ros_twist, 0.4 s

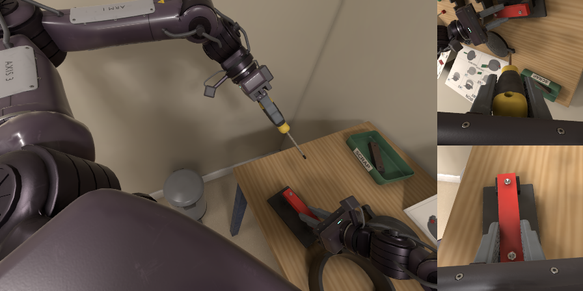R 414 -47 926, 26 64 -72, 94 -34 4, 25. L 478 147 1149, 6 -73 -68, 65 55 -53, 33. Base. Camera 114 45 1507, 47 35 -81, 60 -80 0

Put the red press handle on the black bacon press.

right_twist: {linear: {x: 0.003, y: -0.001, z: -0.005}, angular: {x: 0.01, y: 0.07, z: -0.01}}
right_gripper: {position: 0.000}
left_twist: {linear: {x: 0.000, y: 0.000, z: 0.000}, angular: {x: 0.00, y: 0.00, z: 0.00}}
left_gripper: {position: 0.000}
cmd_vel: {linear: {x: 0.000, y: 0.000}, angular: {z: 0.000}}
